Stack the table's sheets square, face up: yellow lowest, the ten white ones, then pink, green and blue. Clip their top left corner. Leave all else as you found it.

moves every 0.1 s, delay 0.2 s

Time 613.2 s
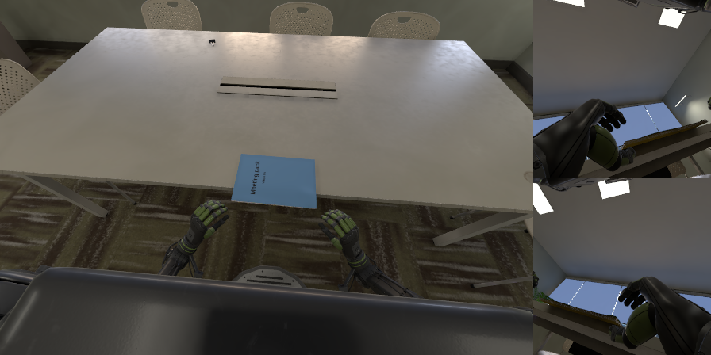C558 R545657305436507576501401510045t515517624i521577625m504576626r487577622l472579610e592618230 L462657312576508564499599489044t515483624i521423626m504424625r487423621l472421609e423625232 E505558

E501499
E515495
E541486
E574474
E605463
E627456
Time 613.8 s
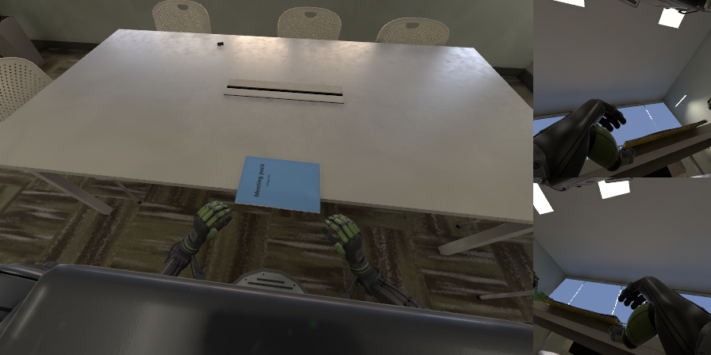C556 R552658299444507582502401510045t515517624i521577625m504576626r487577622l472579610e591619220 L470658315582508556498599489044t515483624i521423626m504424625r487423621l472421609e423626238 E510556

E638452
E633454
E615460
E586470
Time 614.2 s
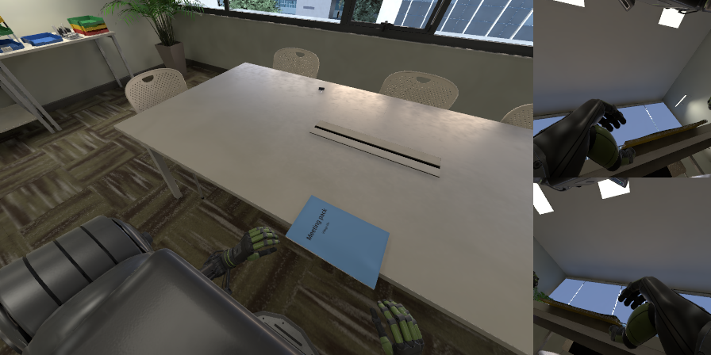C545 R580661258494507600507401508045t515517624i521577625m504576626r487577622l472579610e572623170 L517662314600508505492599492044t515483624i521423626m504424625r487423621l472421609e438630273 E542545

hold
hold
hold
hold
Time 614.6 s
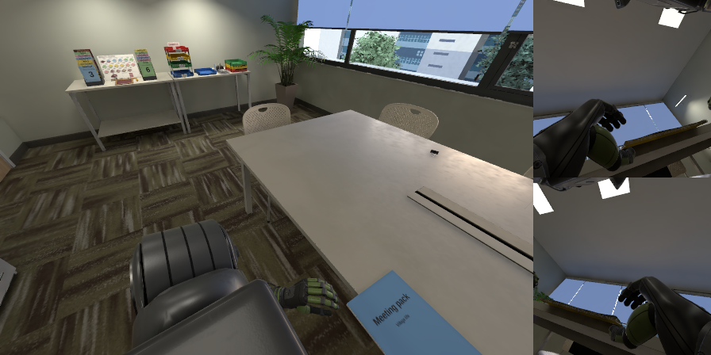C537 R585664226530507595509401505045t515517624i521577625m504576626r487577622l472579610e547625146 L546665301595508470490599495044t515483624i521423626m504424625r487423621l472421609e457633290 E562538

hold
hold
hold
R496481499499503501500 L498481495500497501500
R491461497498506502500 L495461490500494502500
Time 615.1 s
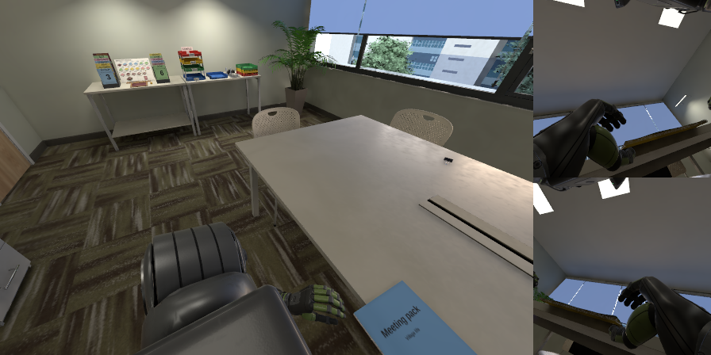C537 R585664225531507595509401505045t515517624i521577625m504576626r487577622l472579610e546625145 L547665300595508469490599495044t515483624i521423626m504424625r487423621l472421609e458633291 E563537

R490453497498508502500 L494453489500492502500
R493453499498508502500e491476466 L496453492499491502500
R496452501498509501500e492477471 L499452494499491503500
R497453503498510501500 L501452495500490503500
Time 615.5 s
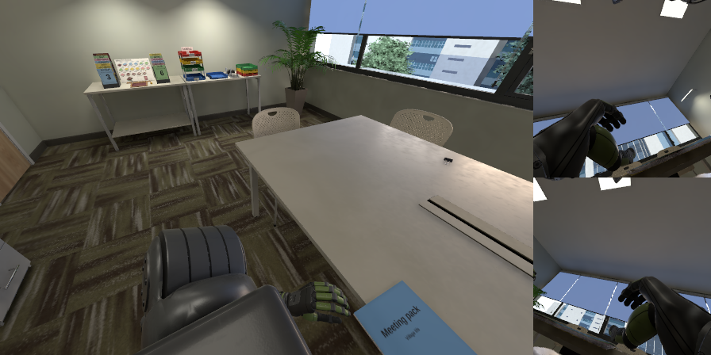C537 R583646224541512591513401507045t515517624i521576625m504576626r487577622l472579610e541615129 L546647296597512479487599494044t515483624i521424626m504424625r487423621l472421609e441627282 E563537

R497454504498510501500 L501453495500490502500e477484482
R497453505498510501500 L501453496500490502500e480484484
R496452506498509501500 L501453497500490503500e482485487
R497456506498508501500 L501456498500491502500e485488490
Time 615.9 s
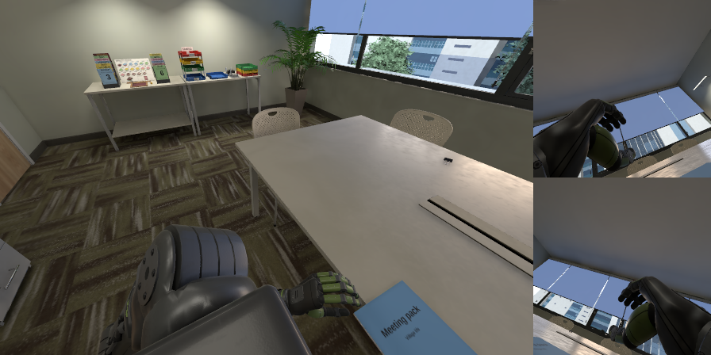C537 R581626225554517583516402509045t515517624i521576625m504576626r487577622l472579610e535607120 L546626294598517494483598492044t515483624i521424626m504424625r487423621l472421609e430620274 E563537

R499473504499506501500 L501473498500495501500e492493494
L501491500500498500500
R501499501501500500500
hold
